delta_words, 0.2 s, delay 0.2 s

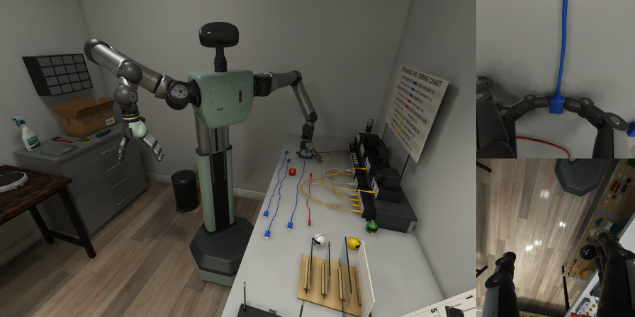R -388 397 792, 0 100 0, 100 0 8, 126, tips 0 -75 145, 23 74 147, 0 74 147, -23 74 147. L 469 765 1439, 8 99 10, -94 4 34, 16, tips 0 20 127, 23 -100 132, 0 -13 129, -23 -96 135. Base. Camera 764, -1 46 89, 100 2 0

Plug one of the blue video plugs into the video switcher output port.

R right 1 tipaway 0m500500500r500500500 L right 2 up 15 away 1 tipaway 0 close 15t500479488i500510508m500531476r500507505
